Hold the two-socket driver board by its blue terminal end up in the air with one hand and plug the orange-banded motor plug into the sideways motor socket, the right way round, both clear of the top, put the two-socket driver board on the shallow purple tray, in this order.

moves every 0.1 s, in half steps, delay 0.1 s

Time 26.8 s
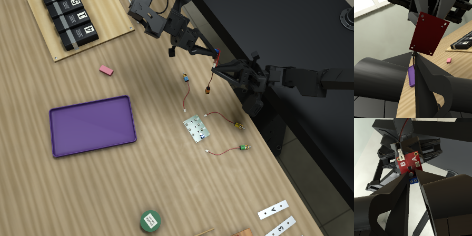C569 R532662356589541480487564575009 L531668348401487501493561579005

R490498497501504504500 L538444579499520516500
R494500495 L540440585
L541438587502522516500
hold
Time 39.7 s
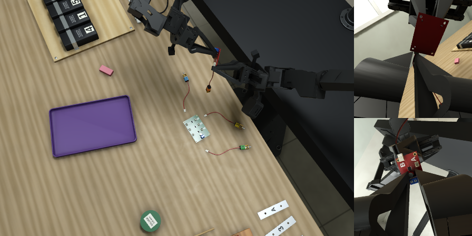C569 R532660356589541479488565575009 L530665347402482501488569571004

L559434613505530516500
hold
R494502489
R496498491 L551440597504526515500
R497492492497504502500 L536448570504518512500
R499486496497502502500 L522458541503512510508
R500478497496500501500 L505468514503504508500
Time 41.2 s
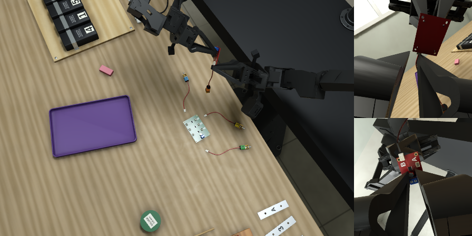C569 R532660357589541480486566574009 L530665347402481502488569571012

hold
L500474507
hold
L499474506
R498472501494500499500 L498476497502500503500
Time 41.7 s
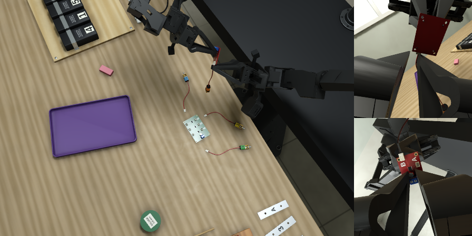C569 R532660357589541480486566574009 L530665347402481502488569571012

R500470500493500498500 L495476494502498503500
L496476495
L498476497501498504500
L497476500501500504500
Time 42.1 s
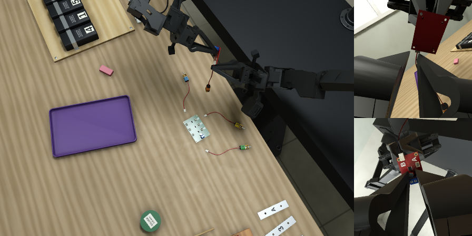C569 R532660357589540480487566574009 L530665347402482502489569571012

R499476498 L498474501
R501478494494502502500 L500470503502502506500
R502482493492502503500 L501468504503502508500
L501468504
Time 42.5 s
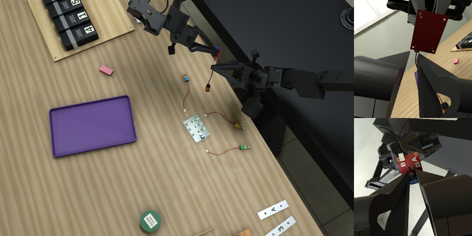C569 R532660357589540480487566574009 L530665348402481503489570571012

hold
hold
hold
R503478498 L498470501
L498470501502500506488
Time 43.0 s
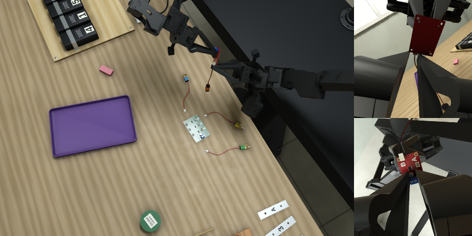C569 R532660356589541479487567573009 L530665348402481503489570571012

R502478496
hold
hold
hold
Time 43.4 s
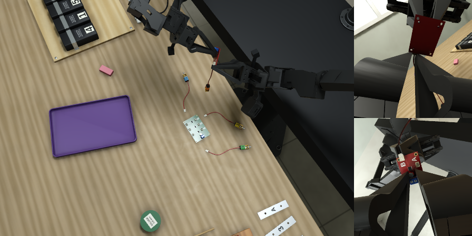C569 R532660356589540479487567573009 L530665348402481503489570571005

hold
R502478496494502502500 L500470503
R501480494 L505466514503504508500
R500482493 L511462527502508509500
R500486493495504504500 L519456541503510510500
R498488491 L522454549503512510500
R499484496497502502500 L513462527503508508500
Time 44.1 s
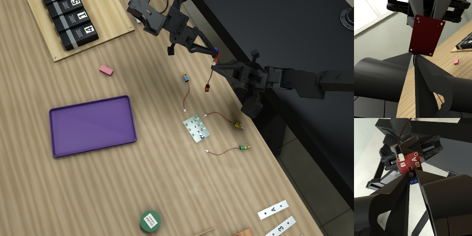C569 R532660356589541478487567573009 L530665347402481503488570571005

R501478502496500501500 L504472505502502506500
R502474506496498501500 L497476492504498505500
R503472508 L492480483502496503500
L491480479
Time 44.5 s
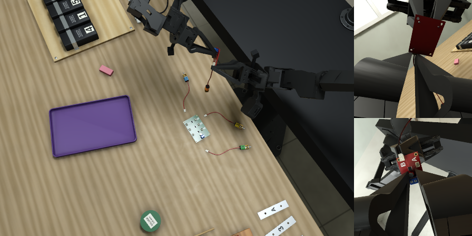C569 R532660356589541478487567573009 L530665347402481503489570571005

R504472505494498499500
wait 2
R501476502 L493476488504496505500
R502478499494500502500 L496474495502498506513
L498472497
R500478497
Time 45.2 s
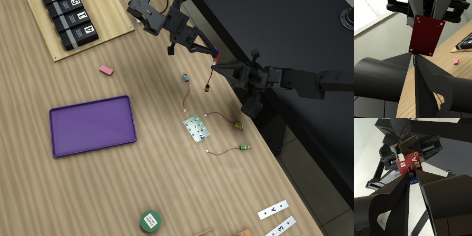C569 R532660356589540479487567573009 L530665348402481503489570570005

hold
L500472500
L507470500505500506500
L516468498
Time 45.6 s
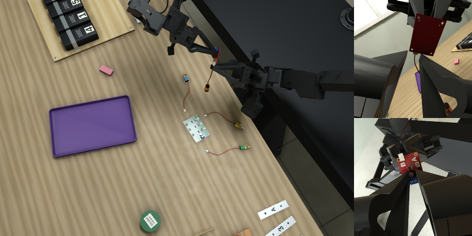C569 R532660356589540479487567573009 L530665347402481503488570570018

L534472499
L553474500
L564474501
L567476499
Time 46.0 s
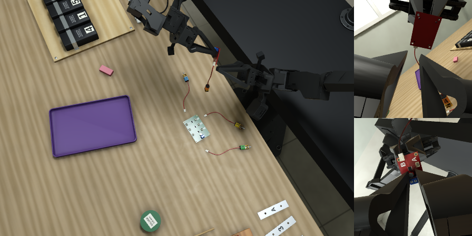C569 R532660356589540479487567573009 L534666347402481503488570570018

L550474497
hold
L512468496
hold
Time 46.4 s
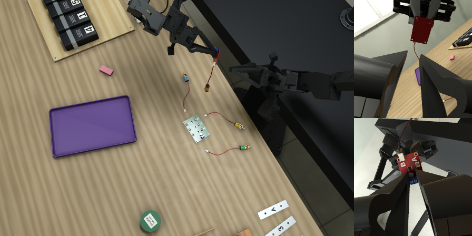C569 R532660356589540478487567573009 L542667347402481503489570570018

R499480498 L504466499506500505522
R492488493495502506500 L512464499
R482496486495502514500 L522460499505500506500
R469504479495502524500 L527458499
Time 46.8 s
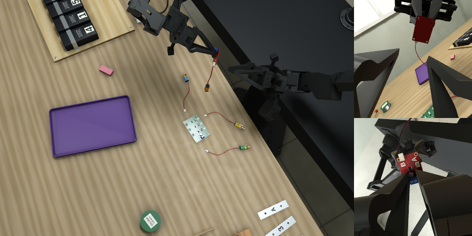C569 R532660356588541479486567573009 L543667347402481503488570570040

R455510471496502531500 L528458501
R440516465496504538500 L523460500
R427518460495506546500 L516464498
R416516459493510550500
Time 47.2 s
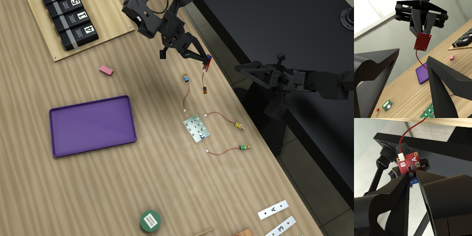C569 R525664352580555478476564573009 L546666347402480503488570570040

R409512456492512552500
R406506456492512552500
R403502456492514552500
R402498457492514552500
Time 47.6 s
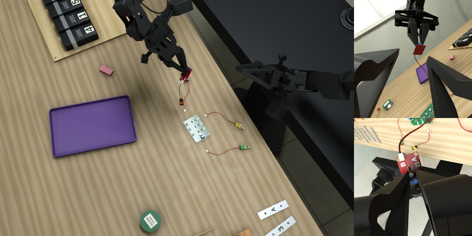C569 R512669346561575474462557573009 L547666347402481503488570570040

R399496456489516551500
R396492459489516551500
R392490461486518551500
R391488463486518551500
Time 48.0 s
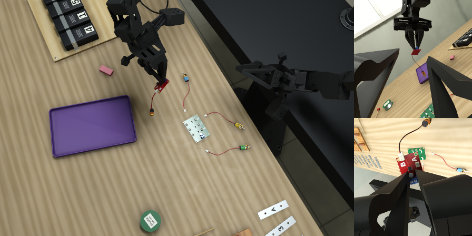C569 R497671340536587468454547575009 L547666346402481503488570570040

R391486463486518551500
R389484464486516551500
R388482465484516552500
R388482465484514552500
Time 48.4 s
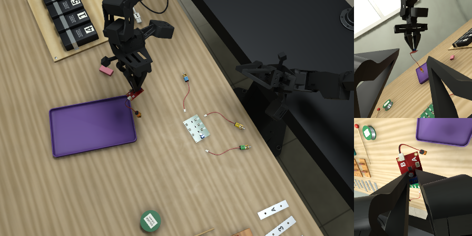C569 R481672334509592461448538577009 L547666346402481503488570570040

R388478465483514553500
R389476467483510553500
R391472470483508553500
R395470472484506555500
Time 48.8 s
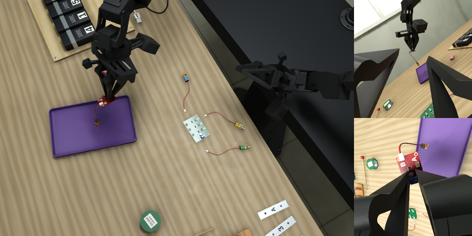C569 R466673330485589456445529578009 L547666346402481503488570570040

R397468473482506556500
R401476472485502557500
R408490472488500557500
R421514472490498553500
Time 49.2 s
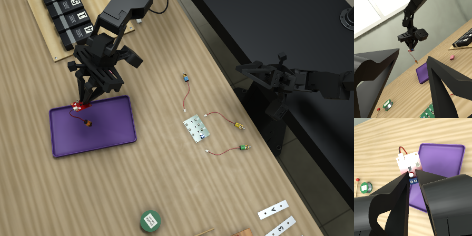C569 R449673325457576451439515577009 L547666346402481503488570570040

R438534475490496546500
R471546485
R500552500497494512500
R527564519506496495500
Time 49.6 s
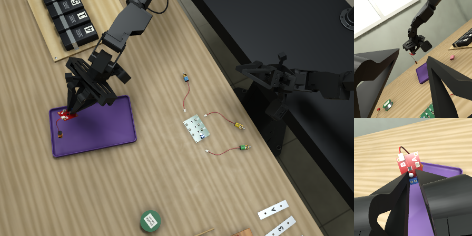C569 R441681322443563448436505576009 L547666346402481503488570570040

R545578533515496483500
R551572534515498481500
R549560528511498482500
R538542516506498488500
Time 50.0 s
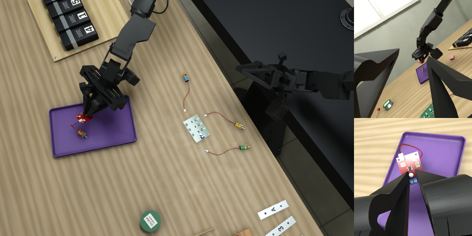C569 R447701329450574455435502576009 L547666346402481503488570570040

R523532507504498492500
R511526502
R506530501502498499500
R503530500
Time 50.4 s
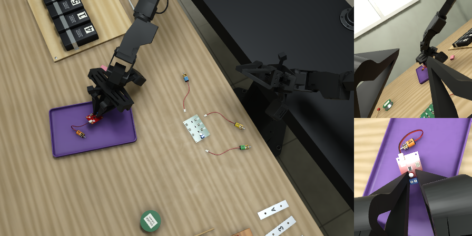C569 R451708331454578458435503576009 L547666346402481503488570570040

R499520498
R499508496
hold
R498490494
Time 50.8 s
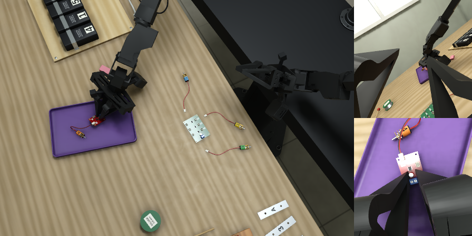C569 R451715332455579459435502576009 L547666346402480503488570570040

hold
R498486494
R497480492497500502500
R493476490495500504500
R493474490
hold
R494480489
R494486489
R494492489495500504500
R494494489
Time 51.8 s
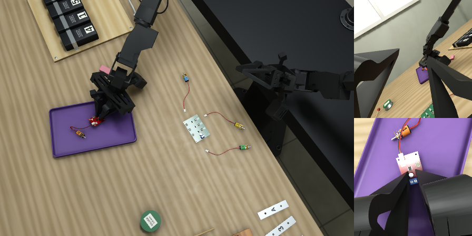C569 R451715332454579459435502576009 L547666346402480503488570570040

R494496489
hold
hold
hold
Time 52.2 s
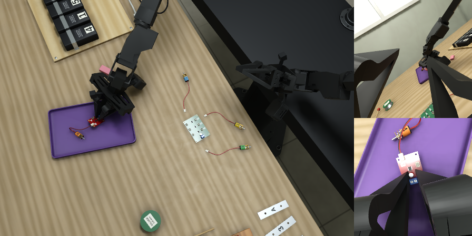C569 R450715331454578458434502575009 L547666346402480503488570570040

hold
R496490495
R494484495
R496480501505502494500
R498478507512504486500
R504478515519504478500
R508478517521504471500
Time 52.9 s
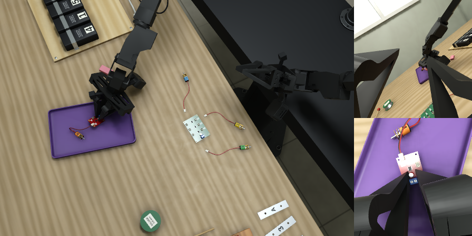C569 R451715331456581461434500575009 L547666346402480503488570570040

R512484519523502470500
R515490516520500470500
R512492509511500479500
R507492502506500488500
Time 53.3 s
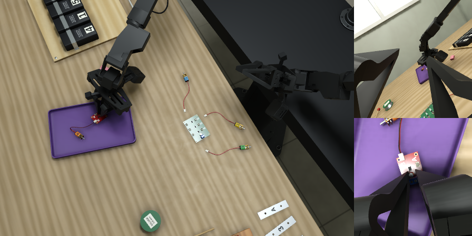C569 R453716335470592475435499576009 L547666346402480503488570570040

R500490497
hold
hold
R496478495496500501500
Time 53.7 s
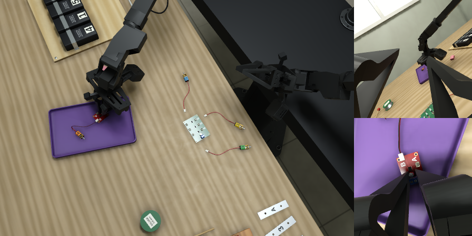C569 R453715336474594477435500576009 L547666346402480503488570570040

R493458490494500505511
R492452489492500506500
hold
hold
R493448490
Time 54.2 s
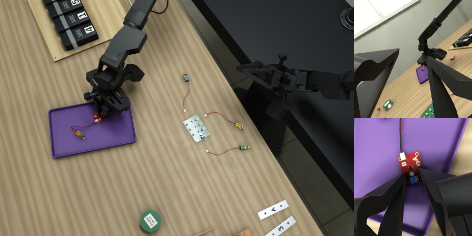C569 R453715336474594477434500576020 L547666346402480503488570570040

R497434492
R502414493492500503500
R506376498
R511338502492500503520
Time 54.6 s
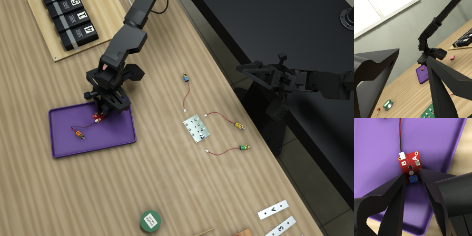C569 R453715336473594477434500576020 L547666346402480503488570570040

R518316507
R524312509
R524334512
R520360510
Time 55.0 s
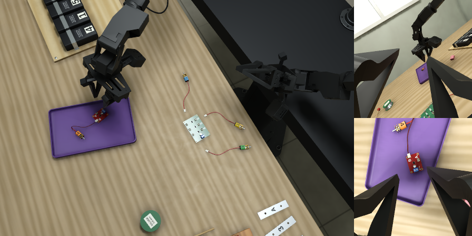C569 R455696338474594477435500576040 L547666346402480503488570570040

R513396507
R507424502
hold
hold
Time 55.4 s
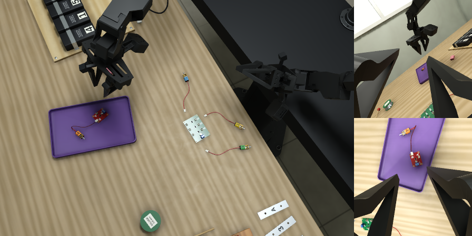C569 R458684340474594477435500576040 L547665346402480503488570570040

hold
hold
hold
hold
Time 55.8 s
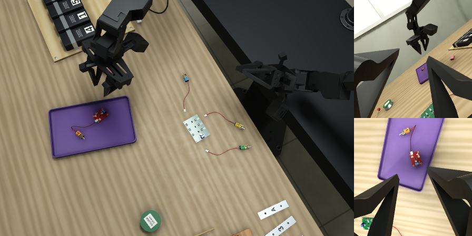C569 R458684340474594478435500576040 L547665346402480503488570570040

hold
hold
hold
hold
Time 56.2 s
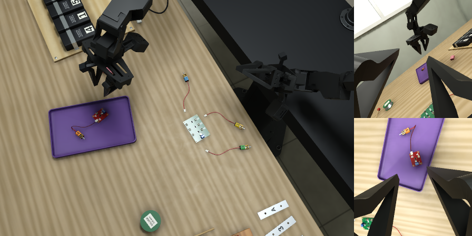C569 R458684340474594478435500576040 L547665346402480503488570570040

done
